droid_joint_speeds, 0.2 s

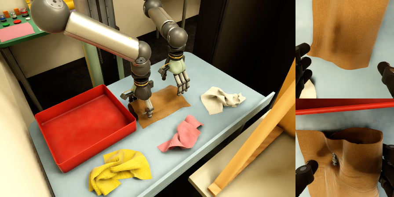R joints 64 19 -109 80 -58 -20 -31, 453 -96 35, 0 0 -100, -100 0 0, 84, tips 0 -52 145, 23 51 147, 0 51 147, -23 50 147. L joints 5 -2 -22 93 -1 -98 26, 462 75 95, 0 0 -100, -100 -5 0, 105, tips 0 62 146, 23 -60 147, 0 -60 147, -23 -60 147. Torso joints 916. Base. Camera 974 -440 714, -58 41 -70, 60 80 -2

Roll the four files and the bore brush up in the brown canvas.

[0.14, 0.08, 0.09, 0.21, -0.19, 0.02, 0.13, 0.18, 0.000, -0.029, 0.000, 0.000, 0.027, 0.001, 0.000, 0.024, 0.001, 0.000, 0.029, 0.001, 0.00, 0.00, 0.00, 0.00, 0.00, 0.00, 0.00, 0.17, 0.000, 0.000, 0.000, 0.000, 0.000, 0.000, 0.000, 0.000, 0.000, 0.000, 0.000, 0.000, 0.000, 0.000, 0.000, 0.00]
